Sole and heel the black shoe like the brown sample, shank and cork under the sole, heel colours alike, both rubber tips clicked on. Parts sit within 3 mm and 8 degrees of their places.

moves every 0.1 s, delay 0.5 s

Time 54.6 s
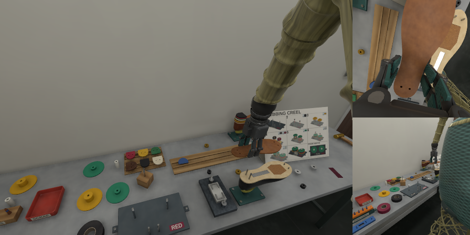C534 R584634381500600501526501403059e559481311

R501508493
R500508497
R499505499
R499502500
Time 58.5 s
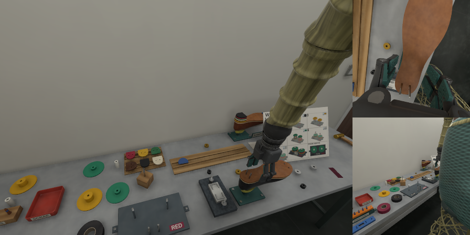C534 R588644363500600500526500404071e565481310

R473498512499482500500
R471500512500482500500
R470500513500481501500
R471500512500481501500
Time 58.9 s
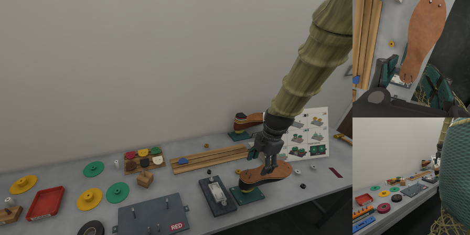C534 R585635365500600501535500406071e562476304

R472501512500481500500
R471502512500481500500
R470502512500481501500
R471504512500481501500
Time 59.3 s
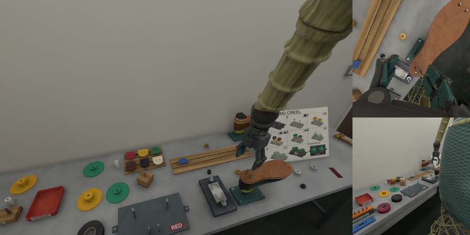C534 R573634370500600500558500418071e559477305

R471506512501481500500
R471507512501481500500
R470507512500481501500
R471507512500481501500
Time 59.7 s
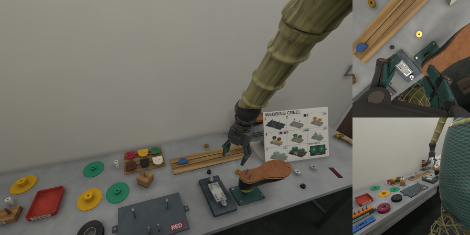C534 R561635375500600500579499439071e557479308

R472508512500481500500e499510513
R471507512501481500500
R471507512500482501500
R471507512500481501500
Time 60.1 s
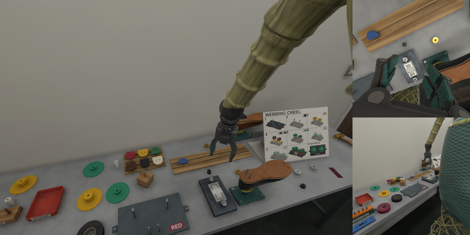C534 R548637380500600500593500464071e555482312

R471508512500481500500
R471508512501481500500
R470507512501481500500
R471507511500481501500
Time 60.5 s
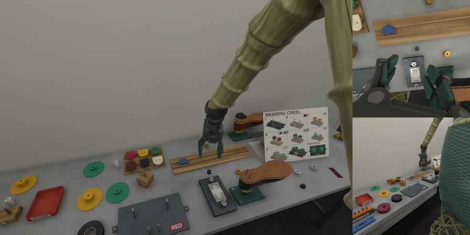C534 R536641386500600500600500492071e553487318

R472507512500481501500
R472508512500481500500
R471507512500482500500
R470507512501482500500
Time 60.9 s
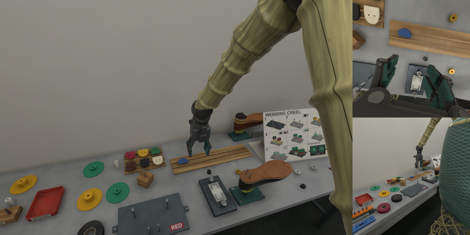C534 R523644391500600500598500521071e550492324

R471507512501481501500
R472508512500481501500
R472508512500481500500
R471508512501481500500
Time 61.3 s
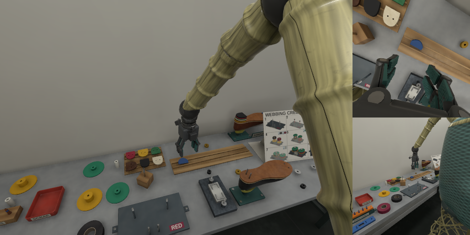C534 R510647396500600499587500548071e548499330

R470507512501481500500
R471507512500481501500
R472508512500481501500
R472508512500481500500
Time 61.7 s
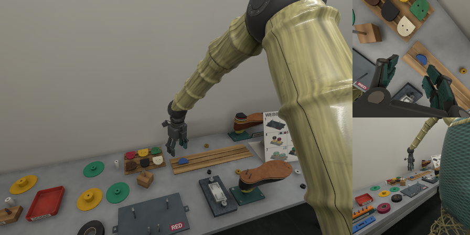C534 R498650402500600500571500571071e545507336

R471508511501481500500
R470509511501481500500
R471510512500481500500e492526513
R472513512500481500500
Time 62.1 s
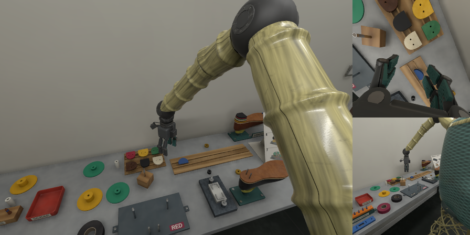C534 R486654407500600499547501588071e542515342

R472516512500481501500
R472517511501482501500
R474517511501483500500
R478515509501485500500
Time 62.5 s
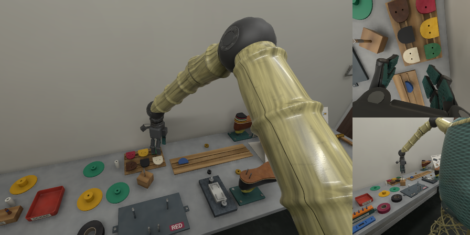C534 R473657412500600500520500598071e537525347

R482513507500488501500
R488508505500492501500
R493504503501496500500
R497502501501498500500
